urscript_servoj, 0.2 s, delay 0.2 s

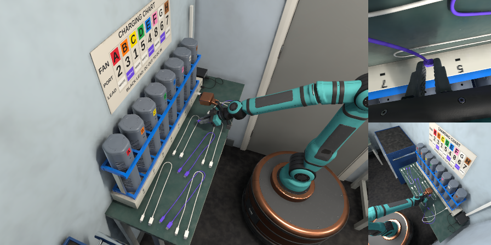R joints -10 -9 133 67 5 -70, 665 125 830, 78 22 -59, -27 96 1, 15. Camera 308 947 1833, 33 -57 -75, -87 -50 0
servoj([-0.1725, -0.1490, 2.3169, 1.1762, 0.0933, -1.2273])
rq_move(221)

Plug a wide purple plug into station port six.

servoj([-0.1701, -0.1101, 2.2929, 0.9686, 0.0144, -0.9693])
rq_move(255)
